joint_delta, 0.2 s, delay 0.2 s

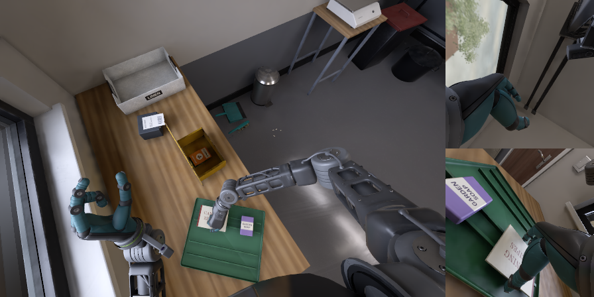R joints 39 29 -100 90 86 -39 -106, 236 13 22, 17 29 -94, -85 53 1, 64, tips 15 -7 124, 15 99 125, 6 43 69, -10 41 61. L joints -31 5 -16 138 9 46 32, 346 147 595, 71 -46 54, 12 -67 -73, 25, tips 15 -19 124, 16 -75 126, 6 -44 74, -10 -40 66. Torso joints 758. Base. Head -22 68. Camera 213 -21 897, 35 -14 -93, -37 -93 0

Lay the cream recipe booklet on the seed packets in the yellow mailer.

R535532501587469479574485t500510502i500491502m500500496r500501496 L500500500500500500500499t500500500i499501500m500500500r500500500 B500500500
